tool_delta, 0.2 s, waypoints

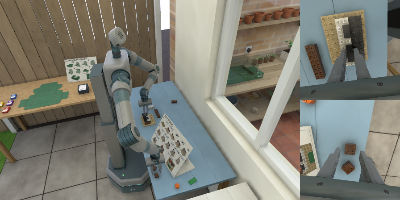R -39 1301 825, 0 100 0, -98 0 -22, 50. L -124 1283 1471, 0 100 0, -97 0 -25, 20. Base. Camera 1358, -4 60 80, 100 7 0

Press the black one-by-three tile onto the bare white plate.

L500500500500500500505 B500500500
